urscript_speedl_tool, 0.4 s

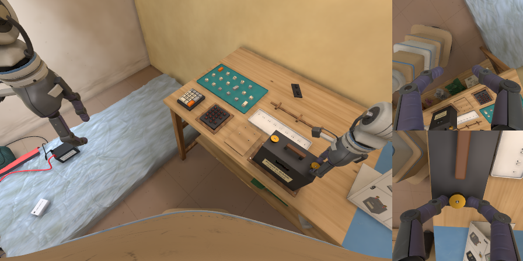R 376 501 188, 0 100 0, 68 0 74, 30, tips 0 -24 146, 0 24 147. L -261 322 214, 0 100 0, -26 0 97, 47, tips 0 32 146, 0 -32 147. Base. Head 0 57. Camera 646, 0 84 54, 100 0 0

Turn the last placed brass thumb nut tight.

speedl(in_tool([0.001, -0.001, 0.001, 0.00, 0.00, 0.17]), a=5) # right
rq_move(237) # right
set_thumb([0.000, 0.013, 0.000]) # right
set_index([0.000, -0.014, 0.000]) # right
speedl(in_tool([0.000, 0.000, 0.000, 0.00, 0.00, 0.00]), a=5) # left
rq_move(161) # left
set_thumb([0.000, 0.000, 0.000]) # left
set_index([0.000, 0.000, 0.000]) # left
set_base([0.000, 0.000, 0.000])
set_head([0.00, 0.00])
